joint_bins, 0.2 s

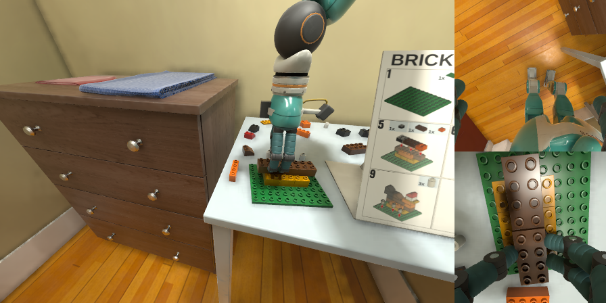R joints -48 133 25 128 -88 38 106, 288 -345 53, -3 3 -100, -60 80 4, 25, tips 0 -20 144, 12 21 146, -12 23 146. L joints 108 60 -49 114 -62 111 -4, 348 132 389, 0 0 -100, 0 -100 0, 126, tips 0 75 145, 12 -74 147, -12 -74 147. Torso joints 466. Base. Head -46 32. Camera 170 -64 257, 59 -61 -53, -72 -70 0

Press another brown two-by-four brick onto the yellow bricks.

127 129 128 128 127 127 130 20 128 128 128 128 128 128 128 128 128 128 128 128 128 128 128 128 255 128 128 128 128 128 128 128 128 128 128 128 128 128 128 128
